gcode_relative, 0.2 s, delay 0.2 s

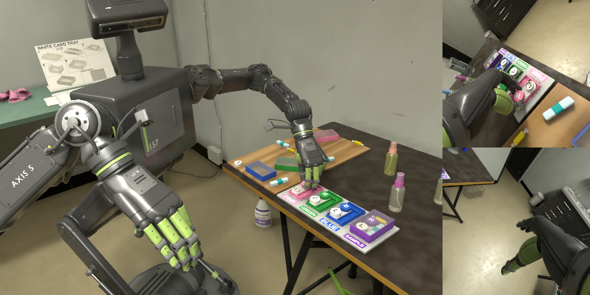R 380 -328 249, 0 0 -100, 100 0 0, 96, tips 15 -12 123, 21 106 124, 4 106 125, -13 107 122, -28 104 102. L 408 255 34, 0 1 -100, -72 70 1, 20, tips 15 -28 124, 24 -64 126, 6 -63 125, -10 -41 57, -21 -40 52. Base. Camera 709 -628 620, -51 74 -44, 84 53 -8

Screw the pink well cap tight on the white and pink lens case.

T1 G91 G1 X0.3 Y0.2 Z-0.1
T2 G91 G1 X0.3 Y0.5 Z-0.1 A0.4 B0.2 C-0.6 S23.4
T2 M100 (thumb) -1.0 10.3 2.0
T2 M100 (index) 0.8 -7.2 1.0
T2 M100 (middle) 0.2 -6.2 1.1
T2 M100 (little) -0.3 1.0 1.0
